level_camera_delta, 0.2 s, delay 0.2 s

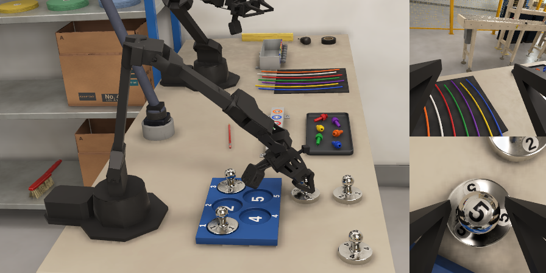R 185 746 1274, 47 87 16, 33 -1 -94, 50. L 179 519 2138, 80 14 -58, -57 -9 -82, 66. Camera 777, -3 42 91, 100 8 0

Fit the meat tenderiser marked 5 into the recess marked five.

R500500500500500500466 L500500500500500500500
